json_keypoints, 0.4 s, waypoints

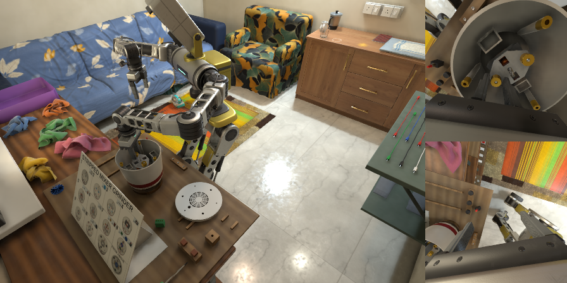R 300 -121 289, 0 0 -100, -71 -70 0, 102. L 458 187 174, 0 0 -100, 65 76 0, 29. Base. Camera 546 1040 927, -37 -65 -67, -86 52 -3
{"right": {"points": [299.8, -120.6, 408.6, 343.2, -77.8, 288.6, 256.7, -163.6, 288.6]}, "left": {"points": [458.5, 186.9, 294.1, 474.5, 205.3, 174.0, 442.5, 168.0, 174.1]}, "base": [0.0, 0.0, 0.000]}

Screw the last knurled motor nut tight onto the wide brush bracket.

{"right": {"points": [299.7, -120.4, 408.7, 343.1, -77.7, 288.7, 256.6, -163.5, 288.7]}, "left": {"points": [458.5, 186.7, 294.6, 453.2, 210.4, 174.5, 464.1, 162.5, 174.6]}, "base": [-0.2, 0.0, 0.000]}
